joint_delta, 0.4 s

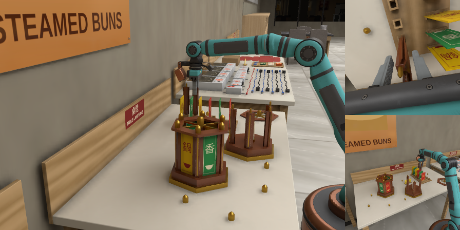R joints 8 24 72 0 84 -12, 891 -116 163, -1 0 -100, -7 100 0, 38. Camera 417 1602 580, 32 -90 -29, -94 -33 0

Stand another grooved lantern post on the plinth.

R500498504501494504462
